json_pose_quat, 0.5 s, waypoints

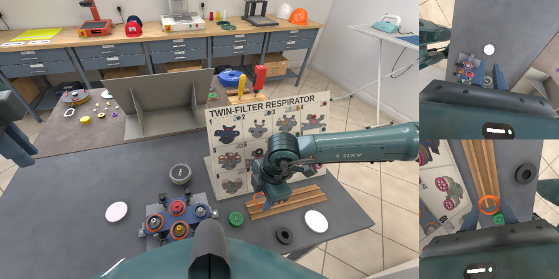R 369 -154 73, 0 1 -100, -96 -27 0, 47. L 325 332 318, 0 0 -100, 91 42 0, 17. Base. Head 0 45. Camera 111 0 569, 71 0 -70, 0 -100 0
{"right": {"position": [0.369, -0.154, 0.073], "rotation": [0.002, -0.796, 0.605, 0.002], "gripper": 0.047}, "left": {"position": [0.325, 0.332, 0.318], "rotation": [0.000, -0.540, -0.842, -0.002], "gripper": 0.017}, "base": [0.000, 0.000, 0.000], "head": [0.000, 0.780]}

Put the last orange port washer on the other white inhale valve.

{"right": {"position": [0.341, -0.006, 0.109], "gripper": 0.044}}
